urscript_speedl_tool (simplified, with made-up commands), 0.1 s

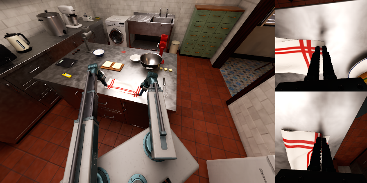R 24 680 512, -34 94 2, -22 -6 -97, 2. L -326 690 637, 12 99 12, -96 8 27, 6. Camera 705, 0 78 63, 100 0 0

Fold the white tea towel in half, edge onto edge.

right: speedl(in_tool([0.001, 0.003, 0.007, 0.02, 0.05, 0.03]), a=5)
right: rq_move(239)
left: speedl(in_tool([0.000, 0.000, 0.000, 0.00, 0.00, 0.00]), a=5)
left: rq_move(229)
